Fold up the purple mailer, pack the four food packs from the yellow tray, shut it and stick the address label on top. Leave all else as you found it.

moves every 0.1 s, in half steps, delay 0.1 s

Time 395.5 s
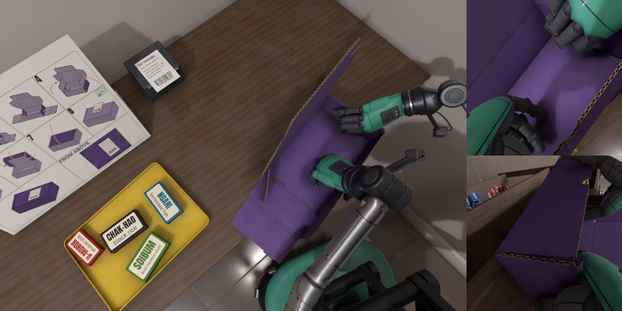C572 R573665331457573553425504434005t515550623i521569625m504572625r488573621l473589609e669621266 L558664287514597481553476418064t515501624i520401624m504444626r488439622l473442609e516631208

Lt500494501i501507502m500501500r500494500l499497500
Lt500485501i500511502m500501498r500489500l500484500
Lt500477500i500516502m500503497
Lt500478499i500518502
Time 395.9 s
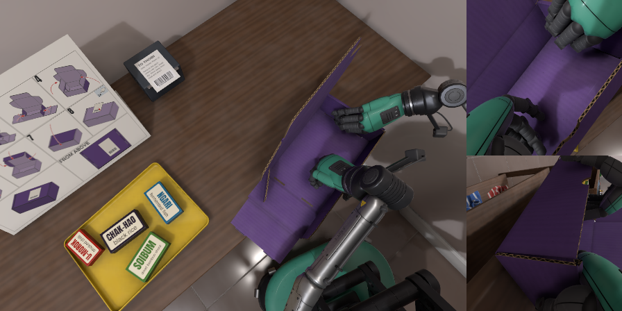C572 R573665331457573553425504434005t515550623i521569625m504572625r488573621l473589609e669621266 L558663287514597481553476418054t516493625i520401624m504447624r488434622l472434610e516631208

Lt501479497i500523501m500507499r500499500l500498499
Lt501484497i500523500m501510500r500506500l500506500
Lt501485497i500519499m501508499r500510500l500510500
Rm501496499r499498500 Lt501484496i500513498r500513500l500512500
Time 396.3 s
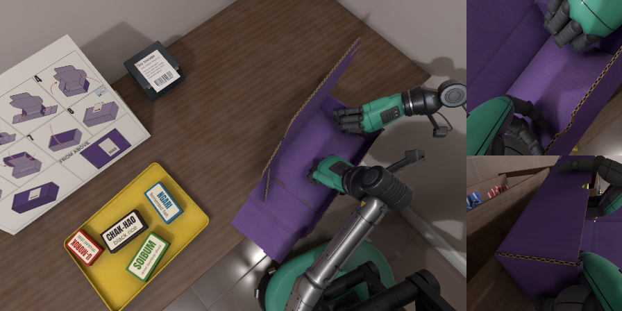C572 R573665331457573553425504434005t515550623i521569625m504572625r488573621l473589609e669621266 L558664287514597480552475418026t516477624i521419625m504455623r488433622l472431609e516631208

Lt501485496i500509499r500511500l500511500
R501510504 Lt500487497r500508500
R501514502 Li500504500l500505500
R501520502 Lt500488497i500503499m500502499r500503500l500504500
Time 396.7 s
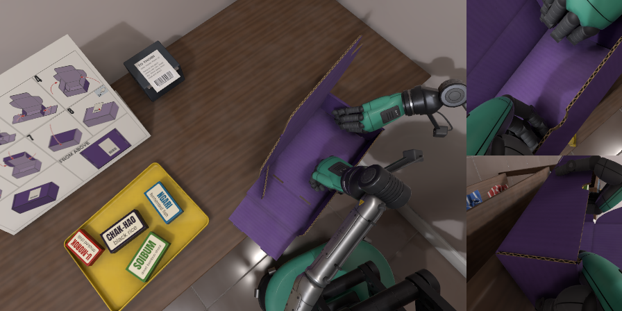C572 R573665332457573554425504434005t515550624i521569625m505571624r487572622l473589609e669621266 L558665286515596477552473419009t516470622i520434624m505458622r488448622l472445610e517631208

R502524501 Lt500488497i500503499r500503500
R502530501 Lt500487497i500503500r500503500l500503500
R502532501t503519491r501497499 Lr500503500
R502534501 Lt500487496m500504498
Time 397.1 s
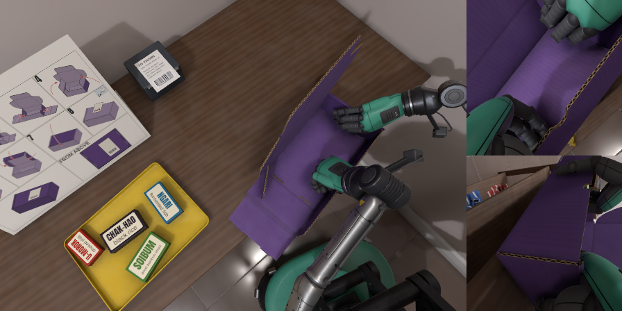C572 R573665332457573554424504435005t514550624i520568625m505571624r487572622l473589609e669622266 L558665286515596477552473419006t517469623i520438623m505457623r488451622l472449610e517631208

Li500502499l500501500
hold
hold
hold
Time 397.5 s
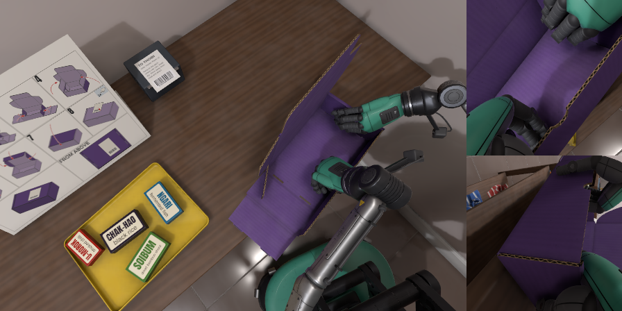C572 R573665332458573554424504435005t513549623i520568625m505570624r488571621l473589609e669622266 L558665286515596477552473419005t517468623i520440623m506456623r488453622l472450610e517631208

hold
R501516504 L499502504
R501504504 L499498502
R502502501501498504500e510496499 L496498501498502501500m499505497
R503502497501502504500e513498494 L492498500500506500500m499506497
